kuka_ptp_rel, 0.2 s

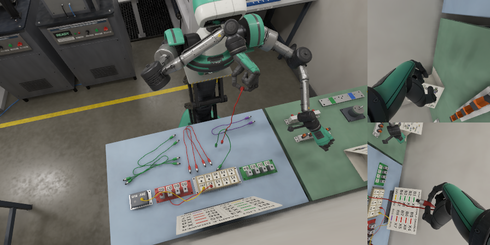R joints 111 28 -62 108 68 -99 7, 434 -34 1419, 54 -39 -74, 60 80 1, 2, tips 19 34 106, 21 57 108, 6 45 62, -10 43 56, -22 42 51. L joints 59 58 -75 78 16 -57 25, 595 495 984, 6 74 -67, -100 9 0, 14, tips 17 -26 106, 18 -67 107, 6 -43 74, -10 -40 66, -21 -39 60. Torso joints 380. Base. Camera 823 -335 2021, -46 9 -88, 24 97 -3

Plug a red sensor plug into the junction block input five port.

R: GRIP(0.0)
L: GRIP(14.9)
